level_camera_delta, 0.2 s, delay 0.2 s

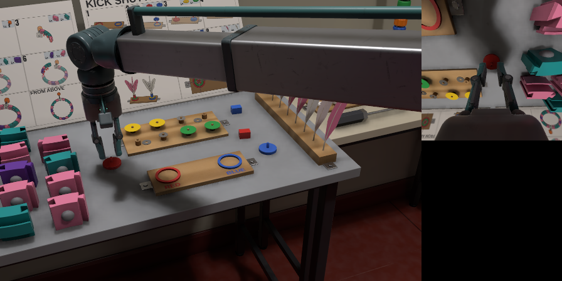R -230 544 843, 0 100 0, -94 0 -33, 22. Base. Camera 585, -1 53 85, 100 3 0

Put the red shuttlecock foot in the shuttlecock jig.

R500515500500500501500 B500500500
